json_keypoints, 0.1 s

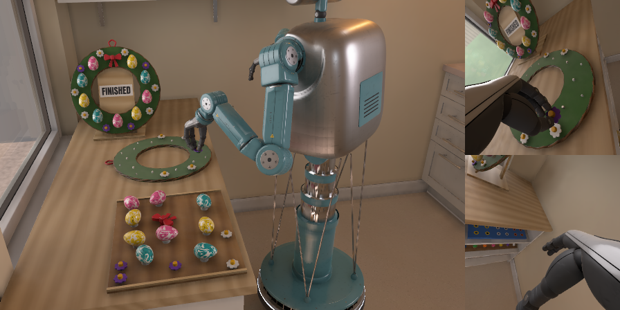R 442 -203 202, 0 0 -100, 100 0 0, 96, tips 15 -12 123, 21 106 124, 4 106 125. L 335 334 95, 0 1 -100, -100 -1 0, 10, tips 15 -35 124, 24 -61 126, 6 -59 124. Base. Camera -621 1267 719, 58 -69 -44, -77 -64 -1
{"right": {"points": [442.1, -202.4, 322.0, 384.2, -202.6, 201.9, 500.2, -202.6, 202.0], "thumb": [15.0, -12.0, 123.1], "index": [21.2, 105.6, 124.2], "middle": [4.0, 106.3, 125.3]}, "left": {"points": [335.1, 333.0, 214.6, 319.6, 334.0, 94.7, 349.7, 334.4, 94.6], "thumb": [15.4, -34.7, 124.0], "index": [23.6, -61.0, 125.7], "middle": [6.1, -58.7, 124.3]}, "base": [0.0, 0.0, 0.000]}

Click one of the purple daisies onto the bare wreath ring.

{"right": {"points": [442.2, -202.6, 321.7, 384.2, -202.7, 201.7, 500.2, -202.6, 201.7]}, "left": {"points": [356.0, 283.0, 212.6, 345.4, 283.8, 92.7, 365.4, 282.6, 92.6], "thumb": [16.1, -41.1, 122.2], "index": [22.9, -57.1, 124.6], "middle": [6.0, -57.9, 124.4]}}
